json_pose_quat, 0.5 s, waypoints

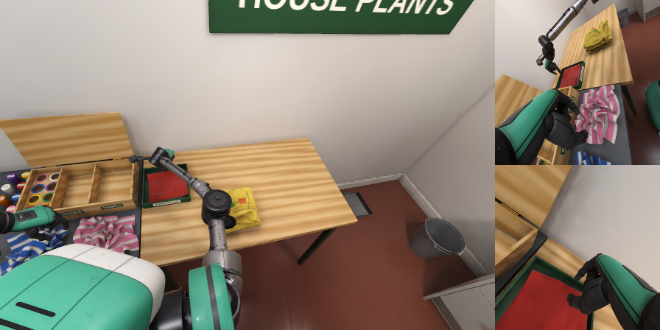R 726 -82 91, 4 0 -100, 100 -8 4, 17, tips 15 24 125, 15 69 125, 6 43 74, -10 40 66, -22 39 60. L 409 248 204, 1 0 -100, -51 86 0, 20, tips 15 -22 124, 15 -72 126, 6 -43 74, -10 -40 66, -22 -39 59. Base. Camera -29 -203 971, 60 -24 -76, -26 -96 10
{"right": {"position": [0.726, -0.082, 0.091], "rotation": [0.014, 0.735, 0.678, 0.016], "gripper": 0.017, "thumb": [0.015, 0.024, 0.125], "index": [0.015, 0.069, 0.125], "middle": [0.006, 0.043, 0.074], "ring": [-0.010, 0.040, 0.066], "little": [-0.022, 0.039, 0.060]}, "left": {"position": [0.409, 0.248, 0.204], "rotation": [0.005, -0.267, 0.964, 0.000], "gripper": 0.020, "thumb": [0.015, -0.022, 0.124], "index": [0.015, -0.072, 0.126], "middle": [0.006, -0.043, 0.074], "ring": [-0.010, -0.040, 0.066], "little": [-0.022, -0.039, 0.059]}, "base": [0.000, 0.000, 0.000]}

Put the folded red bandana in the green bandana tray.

{"right": {"position": [0.707, -0.089, 0.120], "rotation": [0.010, 0.712, 0.702, 0.013], "gripper": 0.021, "thumb": [0.015, 0.021, 0.125], "index": [0.015, 0.072, 0.125], "little": [-0.021, 0.039, 0.059]}, "left": {"middle": [0.006, -0.043, 0.075], "little": [-0.021, -0.039, 0.059]}}
